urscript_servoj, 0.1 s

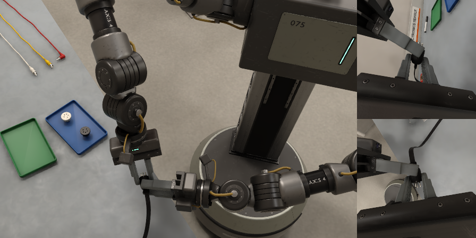R joints -43 129 29 116 -35 10 126, 523 -349 159, 29 27 -92, 41 -90 -13, 24. L joints 71 -11 -93 60 -4 12 -19, 544 -334 154, 7 -99 -14, -1 14 -99, 24. Torso joints 726. Camera 970 -211 1095, -56 -8 -82, -22 97 5
servoj([-0.7524, 2.2551, 0.5008, 2.0279, -0.6180, 0.1695, 2.2058]) # right
rq_move(200) # right
servoj([1.2409, -0.1995, -1.6214, 1.0515, -0.0639, 0.2065, -0.3272]) # left
rq_move(199) # left
set_torso([0.726])

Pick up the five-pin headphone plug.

rq_move(255) # right
servoj([1.2409, -0.2005, -1.6214, 1.0494, -0.0644, 0.2068, -0.3270]) # left
rq_move(255) # left
